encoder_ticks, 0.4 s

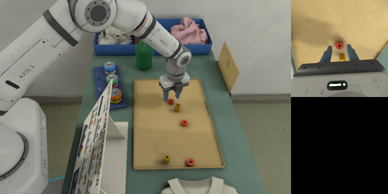R joints -12 55 82 0 44 -80, 675 132 42, -1 0 -100, 100 4 -1, 45. Torso joints 489. Base. Camera 365 -398 720, 22 62 -75, 95 -32 1
1910,2670,2981,2050,2544,1136,45,489,0,0,2048

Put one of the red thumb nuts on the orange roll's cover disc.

1910,2674,2980,2047,2540,1139,45,489,0,0,2048
